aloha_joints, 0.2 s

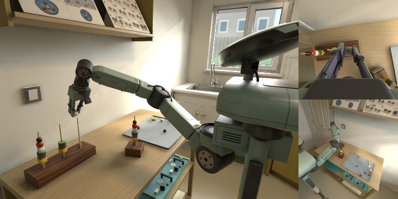R joints 23 116 -77 68 -94 95 -125, 883 128 278, 49 -7 -87, -15 -99 0, 23. Torso joints 618. Base. Camera 131 656 574, 50 -82 -27, -85 -52 1
[0.408, 2.029, -1.340, 1.192, -1.646, 1.651, -2.187, 0.19, 0.618, 0.000, 0.000, 0.000]

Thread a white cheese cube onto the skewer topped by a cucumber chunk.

[0.278, 2.030, -1.367, 1.064, -1.654, 1.620, -2.299, 0.17, 0.618, 0.000, 0.000, 0.000]
